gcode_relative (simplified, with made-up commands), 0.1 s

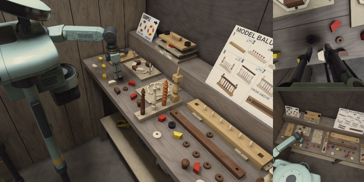R 564 164 71, 8 1 -100, -19 -98 -2, 38. Base. Camera 113 -821 763, 41 68 -61, 86 -51 0

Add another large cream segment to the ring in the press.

G91 G1 X-11.1 Y-0.2 Z-1.4 A0.0 B0.0 C1.9 S38.0
